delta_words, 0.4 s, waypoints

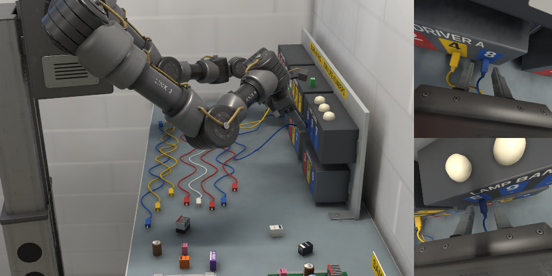R 245 620 1495, 55 82 16, 2 18 -98, 37. L 228 758 1914, 62 78 -4, 2 -6 -100, 37. Base. Camera 813, -1 41 91, 100 2 0

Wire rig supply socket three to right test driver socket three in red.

R left 13 up 17 near 4 tipaway 0 L left 12 up 19 near 2 B500500501
